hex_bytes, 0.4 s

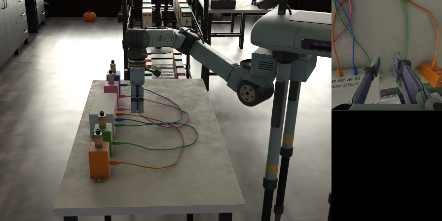R -102 658 1538, -1 98 -18, 5 -17 -98, 30. Base. Camera 793, 0 40 92, 100 0 0

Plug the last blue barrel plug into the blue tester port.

6EAB6A9D379C7E67EEC0D800800800
